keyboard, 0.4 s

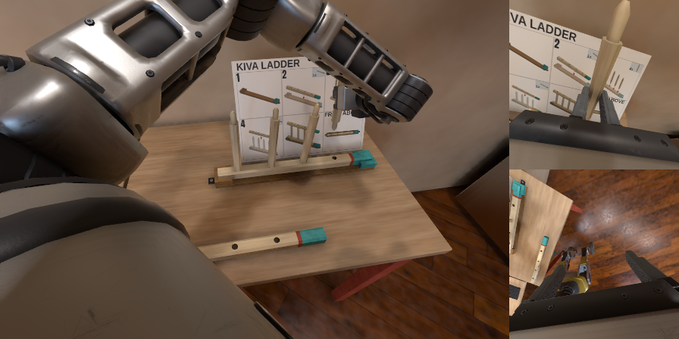R 433 8 -25, 0 100 0, 77 0 -64, 110. L 220 291 496, -9 46 88, 99 -6 13, 20. Base. Head 40 50. Camera 534, 0 77 64, 100 0 0

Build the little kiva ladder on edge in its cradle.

L> d25 f57 s39 i6 q1 j4 x20
